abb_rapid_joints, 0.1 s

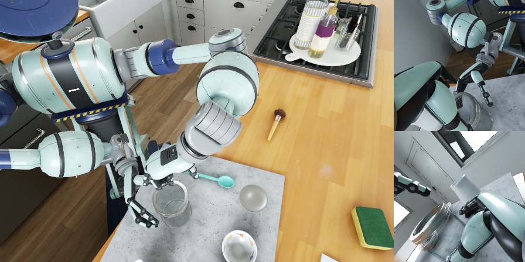R joints 105 -5 -118 108 -164 85 23, 531 195 981, 56 80 -24, 82 -57 0, 96, tips 16 -9 124, 21 101 126, 3 103 126, -13 101 122. L joints -59 130 73 83 142 -83 -68, 524 235 1082, 2 -2 -100, 16 99 -2, 72, tips 15 13 123, 15 -105 124, 6 -43 71, -10 -42 62. Torso joints 316. Camera 770 257 1550, -61 13 -78, 28 96 -6
T_ROB_R: MoveAbsJ [105.3,-5.5,-117.6,107.6,-163.7,84.6,22.9], vmax, fine, tool0;
T_ROB_R: g_MoveTo 95.9;
T_ROB_R: Set_thumb [16.2,-9.3,123.8];
T_ROB_R: Set_index [20.9,100.6,125.9];
T_ROB_R: Set_middle [3.5,102.7,125.6];
T_ROB_R: Set_ring [-13.0,100.7,121.6];
T_ROB_L: MoveAbsJ [-59.4,129.8,73.0,82.6,142.4,-82.9,-68.0], vmax, fine, tool0;
T_ROB_L: g_MoveTo 71.5;
T_ROB_L: Set_thumb [14.9,12.5,122.5];
T_ROB_L: Set_index [14.6,-105.2,123.6];
T_ROB_L: Set_middle [6.0,-42.7,71.2];
T_ROB_L: Set_ring [-9.9,-41.6,61.8];
Set_torso [316.4];

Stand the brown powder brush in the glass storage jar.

T_ROB_R: MoveAbsJ [107.0,-2.1,-117.2,114.7,-163.6,87.8,23.7], vmax, fine, tool0;
T_ROB_R: g_MoveTo 96.0;
T_ROB_R: Set_thumb [15.4,-13.1,123.2];
T_ROB_R: Set_index [20.9,104.9,124.6];
T_ROB_R: Set_middle [3.5,106.3,125.5];
T_ROB_R: Set_ring [-13.0,106.7,121.6];
T_ROB_L: MoveAbsJ [-53.4,120.5,71.2,87.6,141.6,-80.8,-57.0], vmax, fine, tool0;
T_ROB_L: g_MoveTo 64.1;
T_ROB_L: Set_thumb [14.9,2.6,124.5];
T_ROB_L: Set_index [14.6,-96.2,125.6];
T_ROB_L: Set_middle [6.0,-43.7,74.2];
T_ROB_L: Set_ring [-9.9,-41.0,65.5];
